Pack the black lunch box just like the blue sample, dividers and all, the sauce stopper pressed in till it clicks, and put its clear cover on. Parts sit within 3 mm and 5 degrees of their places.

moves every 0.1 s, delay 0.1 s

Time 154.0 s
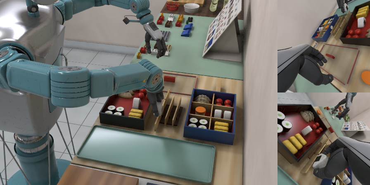C534 R514677492517598493522504598029t515515624i515575625m506544569e457609420 L516671585500600500428500569040t515480624i521426625m504426625e448627652

R479500551499503501500
R482502544500503500500e512477536
R487510532500503500500e511486531
R491516520e510501519
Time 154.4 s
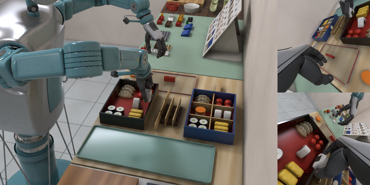C534 R506678513516598491525505597029t515515624i515575625m506544569e464599434 L516671585500600500428500569040t515480624i521426625m504426625e448627652

R496516510e507512506
R499511503e504511500
R500505500e502506500
Re501504500
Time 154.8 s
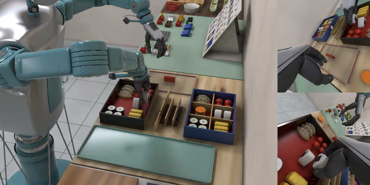C534 R504684517516598490526505596029t515515624i515575625m506544569e467601439 L516671585500600500428500569040t515480624i521426625m504426625e448627652

hold
Rt499504500i501496500
hold
R501500500
